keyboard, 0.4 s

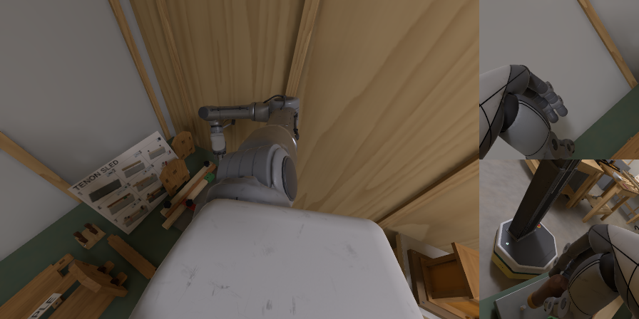R -87 606 583, 0 100 0, 11 0 -99, 25, tips 15 28 134, 26 69 135, 7 70 136, -12 47 60. L -649 388 -100, -29 91 28, 66 41 -63, 32, tips 15 -27 134, 25 -75 135, 7 -74 135, -11 -75 131. Base. Head -81 46. Camera 1590, 0 72 70, 100 0 0

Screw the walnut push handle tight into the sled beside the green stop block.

R> f4 x15
